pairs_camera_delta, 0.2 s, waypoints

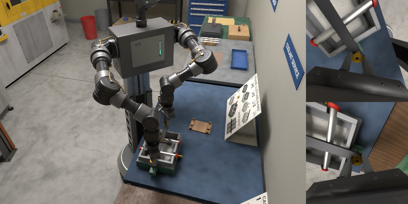R 1 306 1208, 3 79 62, 29 58 -76, 29. L 84 128 1429, 3 79 62, -50 -52 69, 29. Base. Camera 1954, -3 -79 -62

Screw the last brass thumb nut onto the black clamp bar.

R: position x=+1 y=+2 z=+4 rotation rx=+1.2 ry=+23.1 rz=+17.8 grip=-29 | L: position x=+1 y=+2 z=+2 rotation rx=+0.8 ry=+22.8 rz=+18.0 grip=-29 | base forward=+0 left=+0 turn_left=+0.0
